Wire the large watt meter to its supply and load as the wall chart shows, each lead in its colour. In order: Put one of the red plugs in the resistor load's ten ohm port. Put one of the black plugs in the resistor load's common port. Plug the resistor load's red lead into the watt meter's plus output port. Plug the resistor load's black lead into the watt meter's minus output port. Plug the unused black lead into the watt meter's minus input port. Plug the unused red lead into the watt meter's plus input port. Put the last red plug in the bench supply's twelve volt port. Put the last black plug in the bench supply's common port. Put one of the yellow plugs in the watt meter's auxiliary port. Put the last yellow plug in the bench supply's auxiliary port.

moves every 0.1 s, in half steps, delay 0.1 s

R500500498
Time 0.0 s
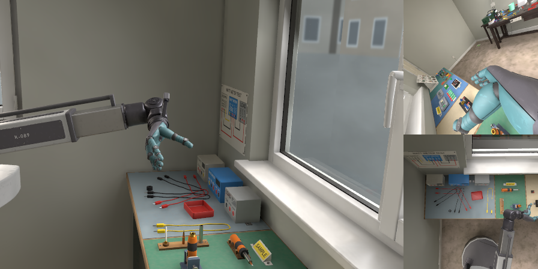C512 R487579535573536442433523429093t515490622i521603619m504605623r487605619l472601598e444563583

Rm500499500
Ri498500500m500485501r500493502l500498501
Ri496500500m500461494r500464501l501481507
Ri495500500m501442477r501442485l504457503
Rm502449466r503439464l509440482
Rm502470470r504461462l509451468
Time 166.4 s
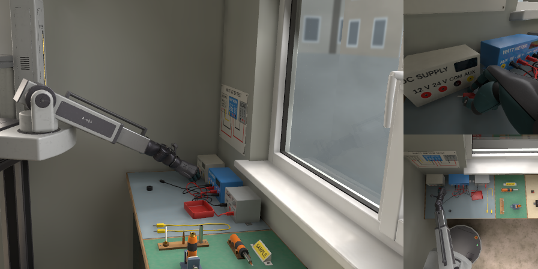C512 R502668748532575558587500452000t517537622i516561622m506535585r492531576l482532569e441621718

Rt499507498i501494499m500498496r500499496l502500496
Rt499504499i500497500m500498496r500499496l501500496
Rm500499496r500499496
Rm500499497r500499496l500500498
Rm500500497
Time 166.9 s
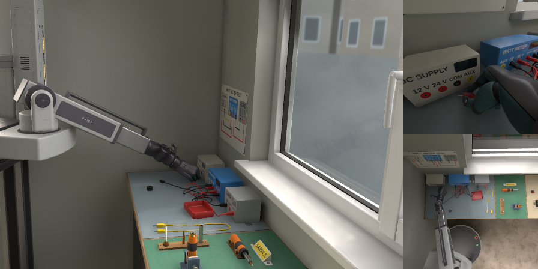C512 R502667748532575558587500452000t517537622i516561622m506533579r492529571l483531563e441621718

R500498498500502500500t499505498i501495499r500500497
R500484498501504502500t499506498i501494499m500500497r500500497l501500499
R500468498502508509500t500508497i501492498m500500497r500500497l501500498
R498458500504516517500m500500497r500500496
R491456504509526525500t501509497m500500497l501500499
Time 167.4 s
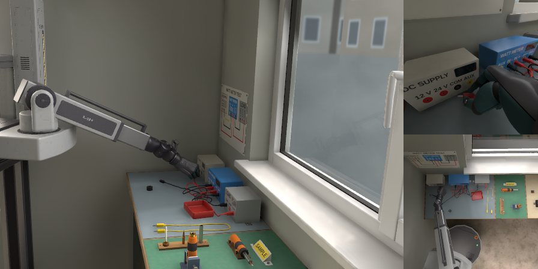C512 R502663748532575557585505447000t516537622i516561622m506533574r492529568l483531560e441617719

R475468509513536532500t501510497i501492498r500500497l501500499
R463480516515542532500t501511496i501489497m501500498r500500497l501500499
R460490521517544531500t502512496i502487497m500500498r499500497
R461494528520548529500t502514495i502485496l500500499
R468498531523550526500t502516494i502484495
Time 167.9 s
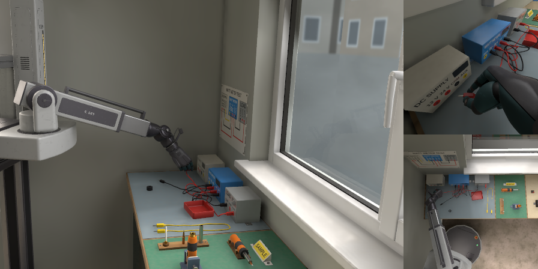C512 R493656752531576557555534424000t516538622i516561622m507533571r492529565l483531558e441603729

R473496535525548522500t503518493i503483495m500500499r500500498
R477496536528548519500t503519492
R481496537527548515500
R486498534528544513500t503516494i502486496
R491502531527538508500t502510496i500492498l501500500
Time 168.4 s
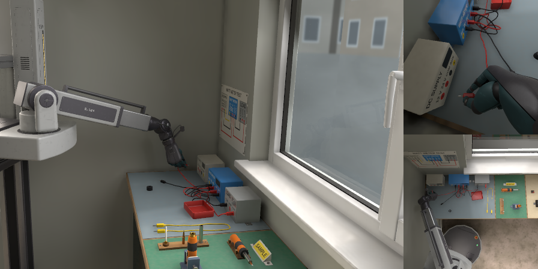C512 R487655763545568558509561421000t516538622i517560622m507533570r492529564l483531557e440598740

R504514528521532505500t502508497i500494498
R519526523516524504500t499511496i501492498l501500501
R529528517508512502500m500500501
R531522509504504501500
R526514504
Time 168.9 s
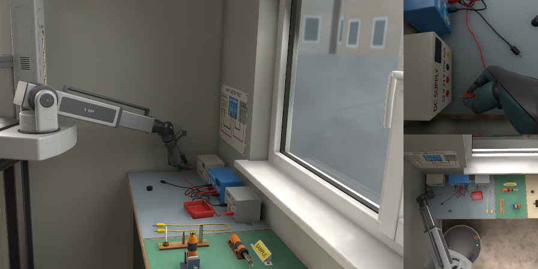C512 R490660769555562556490572431000t515537622i516560622m507533571r492529564l483531557e444602746

R520508501
hold
R504500499
hold
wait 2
R503498497507502497500
